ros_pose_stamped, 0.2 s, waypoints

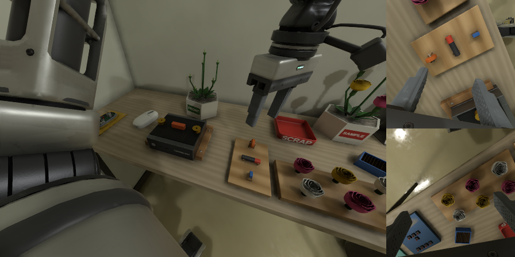R 359 -184 1023, 0 0 -100, 0 100 0, 110. L 386 88 956, 0 0 -100, -93 38 0, 60. Base. Head 40 40. Camera 105 54 1119, 59 49 -64, 64 -77 0
right_pose: {position: {x: 0.3588, y: -0.1841, z: 1.0229}, orientation: {x: 0.000, y: 1.000, z: 0.000, w: 0.000}}
right_gripper: {position: 0.1100}
left_pose: {position: {x: 0.3865, y: 0.0877, z: 0.9561}, orientation: {x: 0.557, y: -0.830, z: -0.003, w: 0.000}}
left_gripper: {position: 0.0601}
base: {forward: 0.0000, left: 0.0000, turn_left: 0.000}
head: {pan: 0.699, tilt: 0.700}

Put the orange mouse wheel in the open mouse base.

right_pose: {position: {x: 0.3589, y: -0.1838, z: 1.0230}, orientation: {x: 0.000, y: 1.000, z: 0.000, w: 0.000}}
left_pose: {position: {x: 0.3979, y: 0.0896, z: 0.9291}, orientation: {x: 0.667, y: -0.745, z: 0.002, w: 0.000}}
